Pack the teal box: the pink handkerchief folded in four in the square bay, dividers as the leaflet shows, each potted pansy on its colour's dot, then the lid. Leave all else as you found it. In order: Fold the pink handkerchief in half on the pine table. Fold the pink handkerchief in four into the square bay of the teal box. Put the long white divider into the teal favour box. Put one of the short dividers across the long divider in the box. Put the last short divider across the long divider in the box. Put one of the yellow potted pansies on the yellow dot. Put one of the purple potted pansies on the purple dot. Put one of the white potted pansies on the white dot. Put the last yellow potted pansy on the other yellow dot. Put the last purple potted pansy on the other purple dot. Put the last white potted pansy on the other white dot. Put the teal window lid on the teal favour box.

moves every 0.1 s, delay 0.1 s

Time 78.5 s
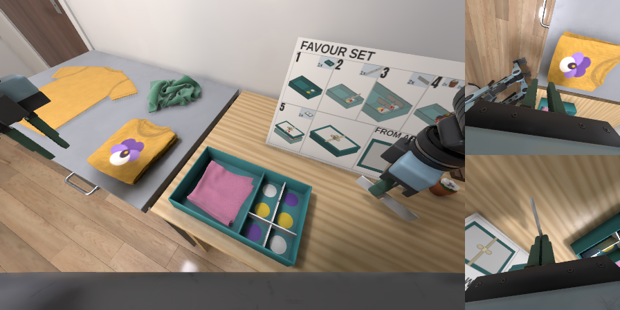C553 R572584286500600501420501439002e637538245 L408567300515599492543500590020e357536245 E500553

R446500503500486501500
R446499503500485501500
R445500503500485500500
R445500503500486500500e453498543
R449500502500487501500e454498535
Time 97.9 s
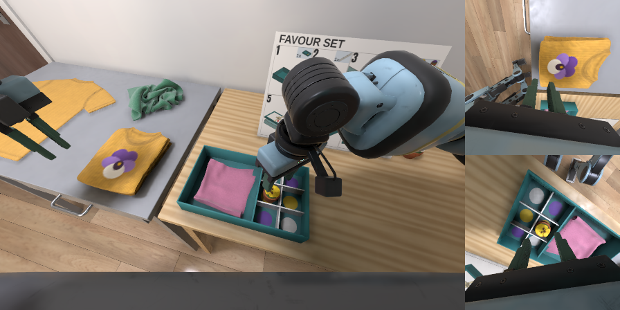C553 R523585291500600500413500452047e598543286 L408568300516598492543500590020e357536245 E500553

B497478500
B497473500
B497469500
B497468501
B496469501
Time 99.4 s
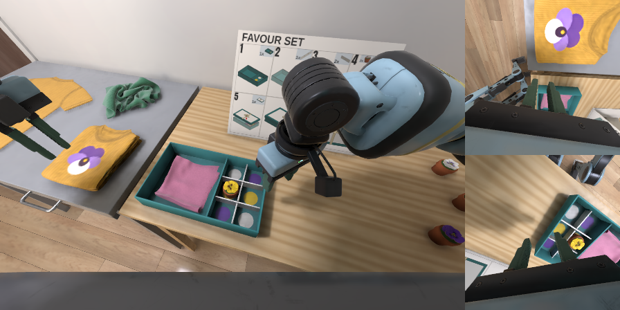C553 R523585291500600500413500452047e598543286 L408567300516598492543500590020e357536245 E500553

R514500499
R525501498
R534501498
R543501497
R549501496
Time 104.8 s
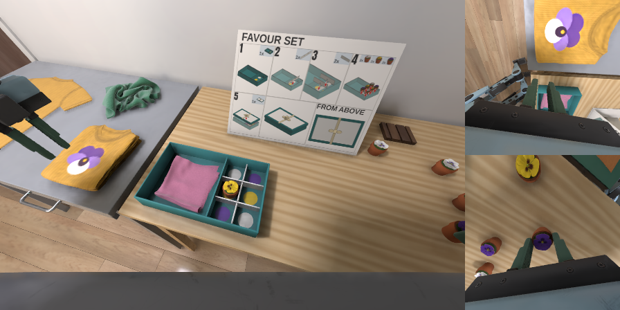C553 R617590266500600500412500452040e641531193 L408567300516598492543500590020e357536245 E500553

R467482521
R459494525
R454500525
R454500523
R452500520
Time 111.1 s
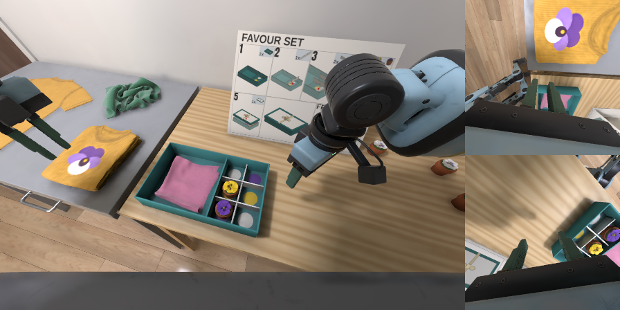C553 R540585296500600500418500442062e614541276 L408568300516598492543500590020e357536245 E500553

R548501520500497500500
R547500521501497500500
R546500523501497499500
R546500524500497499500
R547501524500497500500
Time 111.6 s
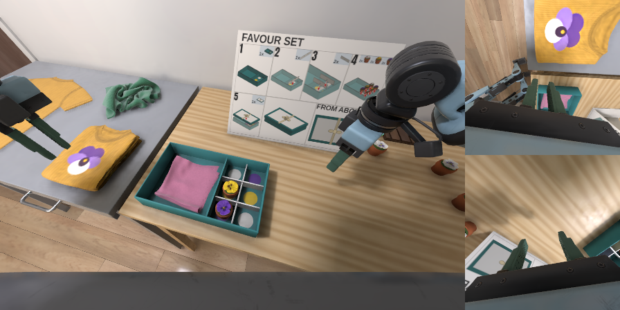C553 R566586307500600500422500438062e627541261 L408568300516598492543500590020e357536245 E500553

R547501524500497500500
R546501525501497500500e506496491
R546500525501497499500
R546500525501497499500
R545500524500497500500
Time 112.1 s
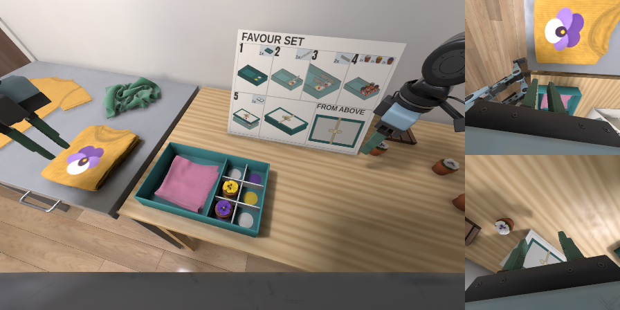C553 R592586320500600500426500433062e632539255 L408567300516598492543500590020e357536245 E500553

R540502521500498500500
R534504518501498499500
R521508512
R509511506
R502508502
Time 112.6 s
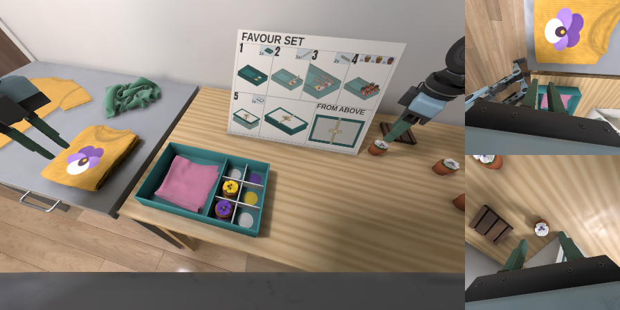C553 R612588330500600500428500430062e631541256 L408567300516598492543500590020e357536245 E500553

R500503501500500500500
hold
hold
hold
hold
R500505498500500500494
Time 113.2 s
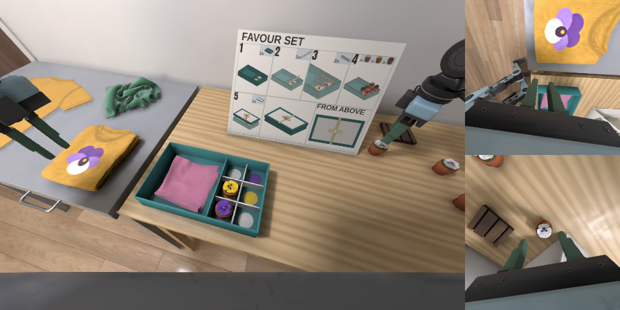C553 R612590331500600500428500430062e631541256 L408567300516598492543500590020e357536245 E500553

R500511497
R500517497
R499520497e502502496
R499519498
R500514499
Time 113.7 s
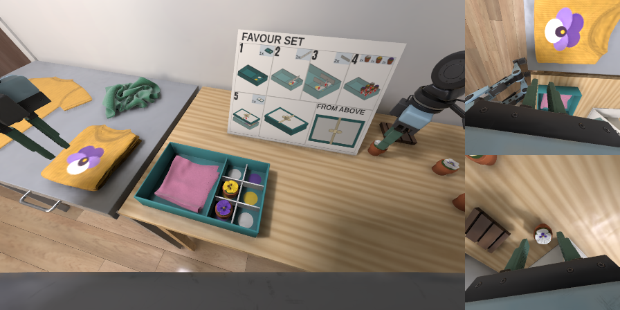C553 R612598329500600500429500430056e631543255 L408567300516598492543500590020e357536245 E500553

R500508499
hold
R500500500
hold
R500500500500500500478
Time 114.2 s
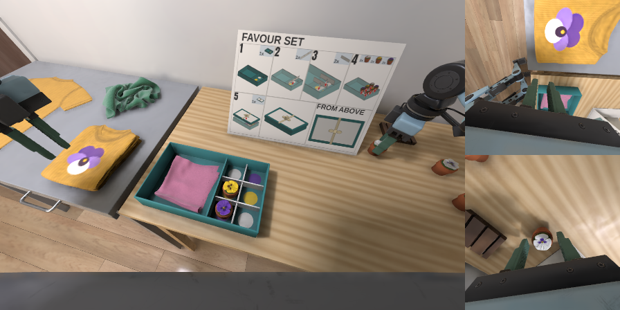C553 R612600329500600500429500430056e632544255 L408567300516598492543500590020e357536245 E500553

hold
hold
hold
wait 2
R500493500500500500490
R500484500
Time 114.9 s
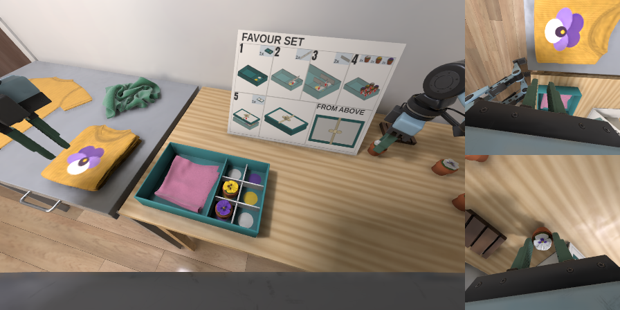C553 R612599329500600500429500430040e631543255 L408567300516598492543500590020e357536245 E500553

R500472500
R498463499500501500500
R485464495500503500500
R469471490500504500500
R457484486499503500500
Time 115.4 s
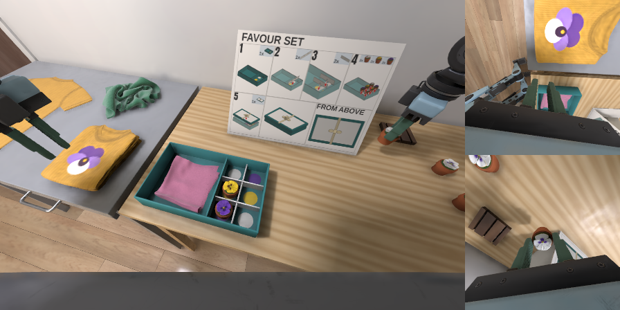C553 R605583327500600501426501433040e631539255 L408567300515598492543500590020e357536245 E500553

R450495484499503500500e495497508
R448500484499503500500e494498509
R448500484500503501500e491500513
R447501484500503501500e488501517
R448501484499503500500e486501519
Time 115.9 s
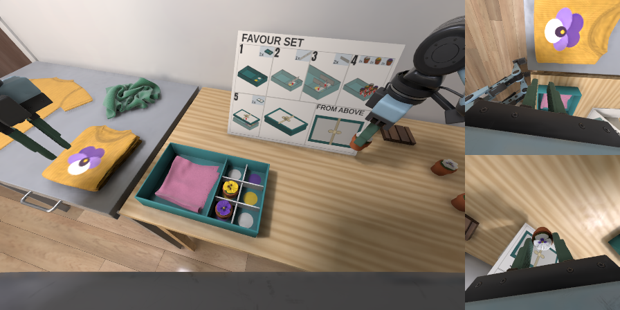C553 R580582320500600500422500437040e629539260 L408568300515598492543500590020e357536245 E500553

R447499486499503500500e483500522
R447499487500504501500e479500524
R447500488500504500500e475500526
R447500490500503500500e470499528
R446500492499503501500e467500528
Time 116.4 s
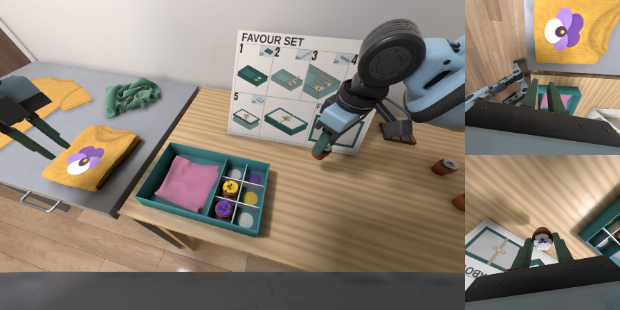C553 R551582313501600500418501442040e618539272 L408567300515598492543500590020e357536245 E500553

R446500494500503501500e464500527
R445499495500503500500e459499527
R445500495500503500500e456498525
R446500496500503500500
R447500497500503501500
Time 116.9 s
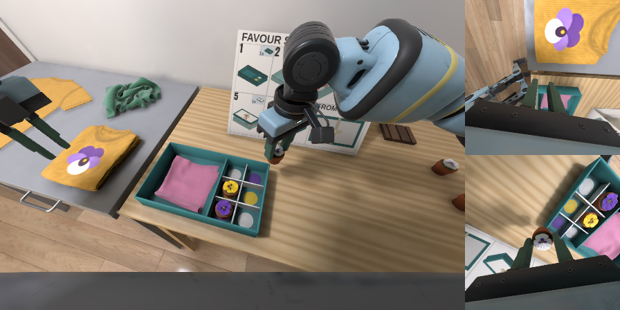C553 R522581310501600500415500447040e597538287 L408567300515598492543500590020e357536245 E500553

R451500497500503501500
R459502497500503500500
R474507498
R487511499
R496509500
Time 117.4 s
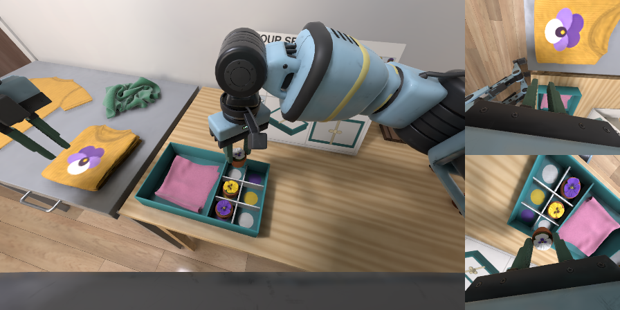C553 R501583309501600500413501451040e576538294 L408567300516598492543500590020e357536245 E500553

hold
hold
hold
hold
R501506499500500501500
R501513499
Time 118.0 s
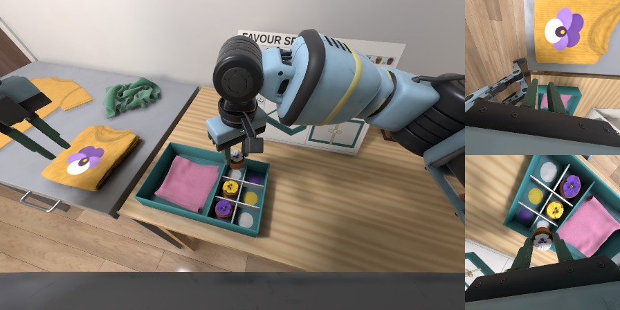C553 R500585309500600500413500451040e575540294 L408567300516598492543500590020e357536245 E500553

R500520500e503508499
R500523500e502509499
R500521500e501510499
R500516500e502508499
R500513500
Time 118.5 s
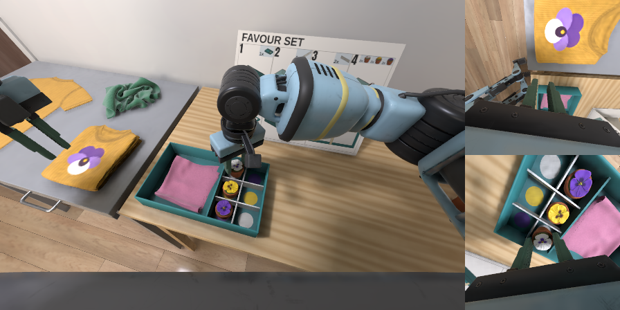C553 R500596308500600500413500451040e576545294 L408568300516598492543500590020e357536245 E500553

R500510500
R500505500
hold
hold
R500500500501500500510
R500500500501500500507
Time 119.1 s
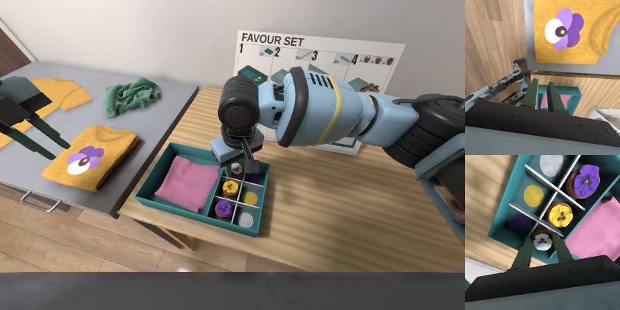C553 R500599308500600500413500451040e576547294 L408568300516598492543500590020e357536245 E500553

hold
hold
hold
hold
R500493500
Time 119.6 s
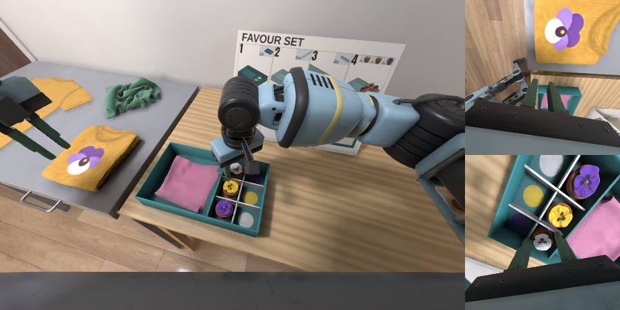C553 R500599308500600501413500451047e576547294 L408568300516598492543500590020e357536245 E500553

R500485500
R500477500
R501473499499500500515
R511475495
R524480491
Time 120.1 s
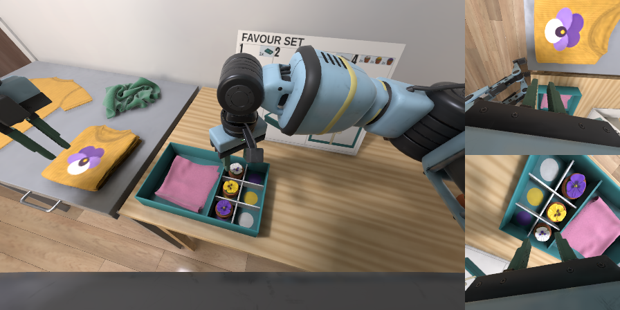C553 R502588308499600500413500451062e578541294 L408568300516598492543500590020e357536245 E500553

R537489486
R545497483e546497485
R548501481
R549501481
R550501480
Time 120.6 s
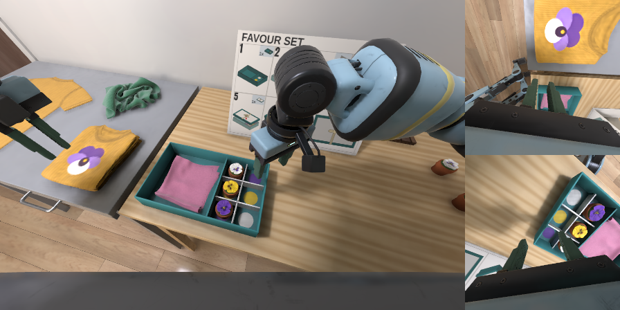C553 R523585299499600500413499451062e596540288 L408568300516598492543500590020e357536245 E500553

R549501481
R550501482
R550501484500500499500e544498460
R551501487e541497456
R551501489e536497453
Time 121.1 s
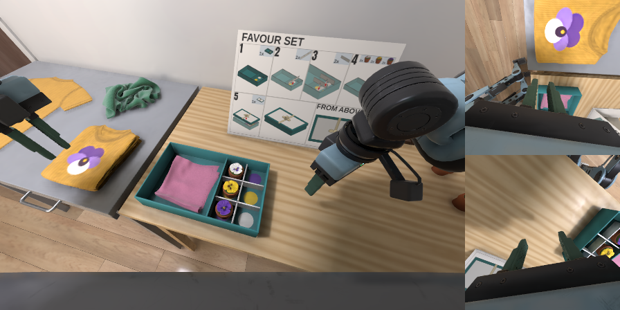C553 R550585289499600501413500451062e621540269 L408567300516598492543500590020e357536245 E500553

R551501491e533497450
R551501493e528496449
R551501492
R551500489
R550500485
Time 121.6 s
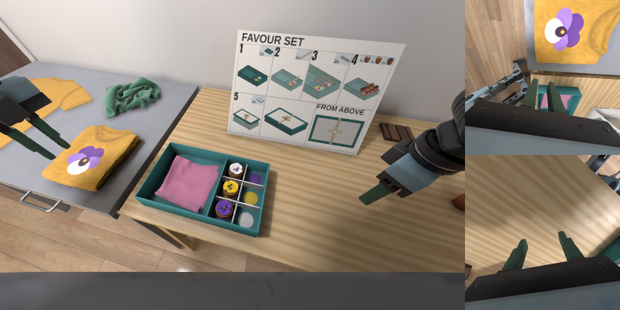C553 R578586284500600500413500451062e638539241 L408567300516598492543500590020e357536245 E500553

R548500482
R547501478
R546501475
R544500471
R541500468e493494443
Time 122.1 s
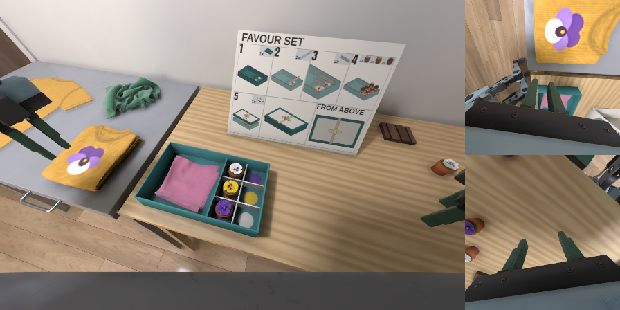C553 R604586272500600500413500451062e643535209 L408567300516598492543500590020e357536245 E500553

R538501465e489497443
R535501462e485498442
R532501459e480495446
R530501459e477496448
R527502463e478499458
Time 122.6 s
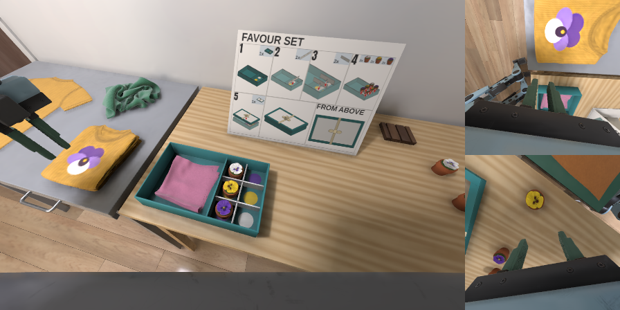C553 R623586251500600500413500451062e636532178 L408567300516598492543500590020e357536245 E500553

R523504468e480500466
R514508480
R506511491
R502508498
hold
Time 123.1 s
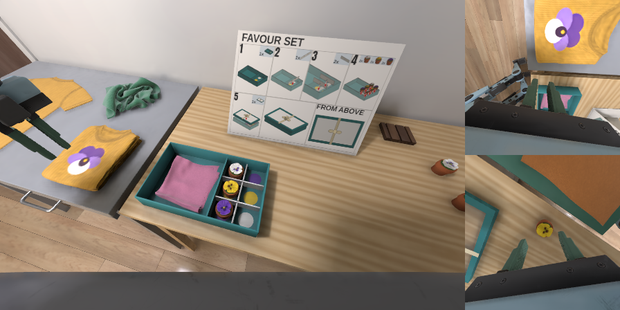C553 R632590240500600500413500451062e627532163 L408568300516598492543500590020e357536245 E500553

hold
R500500500
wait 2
R499505498501500500494
R498511497
R498516497
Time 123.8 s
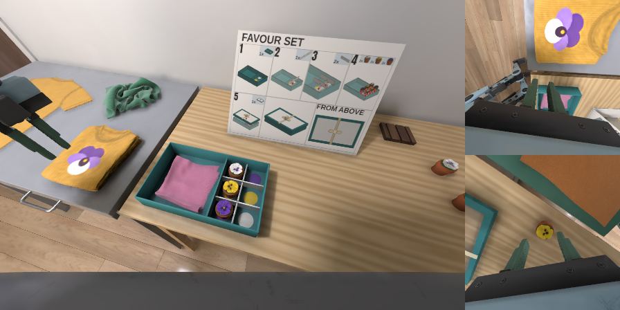C553 R631592239500600500413500451056e627532163 L408568300516598492543500590020e357536245 E500553

R498518497e499504499
R498516497
R499513499
R500507499
hold
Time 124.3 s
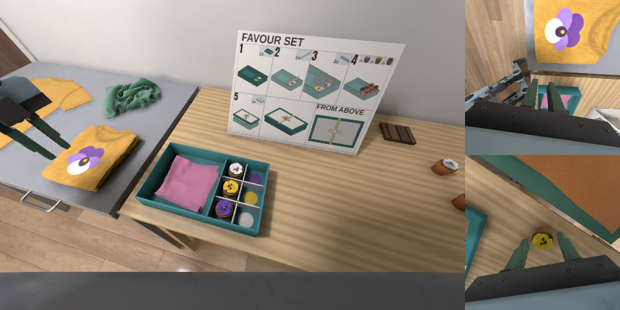C553 R631600238500600500413500451056e626533162 L408568300516598492543500590020e357536245 E500553

R500500500
hold
R500500500500501500478
hold
hold
hold
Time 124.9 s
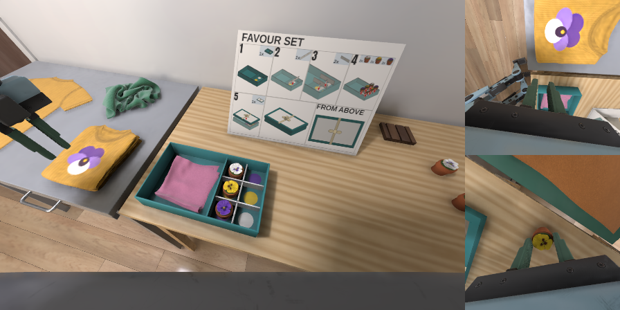C553 R631600238500600500412500452040e626533162 L408568300516598492543500590020e357536245 E500553

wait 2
R500494500500500500490
R500485500
R500474500e498499498
R499467501e499499499
R493465511e507497509
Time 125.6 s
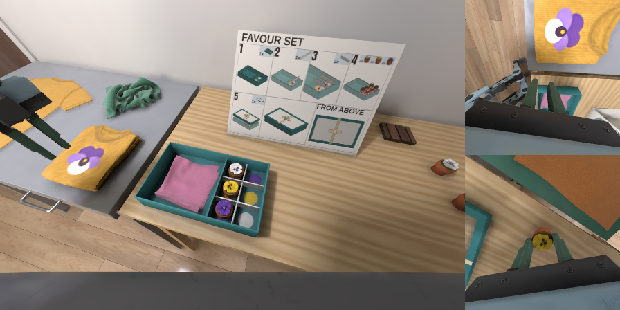C553 R631594238500600501412500452040e626532161 L408567300515598492543500590020e357536245 E500553

R486469523e517498525
R479482535e524498538
R474495542e527501548
R471500544500499500500
R469500542
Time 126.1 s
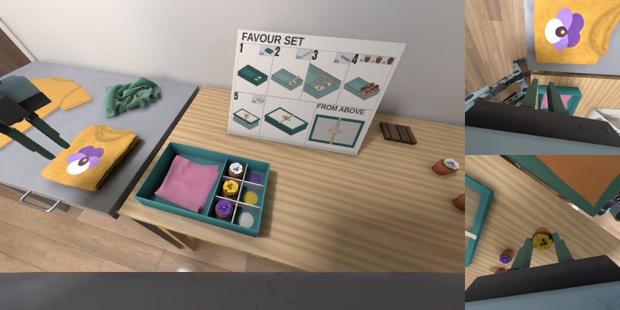C553 R622581252500600500412500452040e635532176 L408567300515598492543500590020e357536245 E500553

R466500539
R463500536
R459500533
R457500529
R455500526
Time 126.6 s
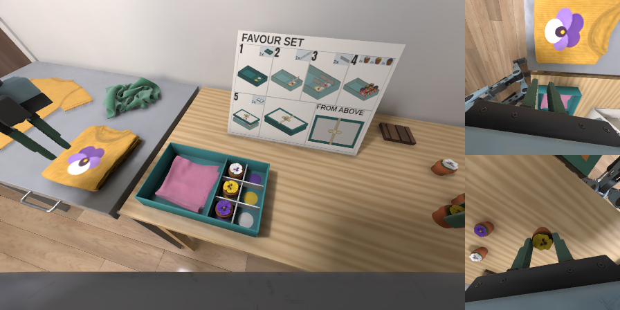C553 R603582273501600500413501451040e643534207 L408568300515599492543500590020e357536245 E500553

R453500523
R452500519
R450500515499500501500e484506557
R449500510e480504555
R449500507500500500500e476503553
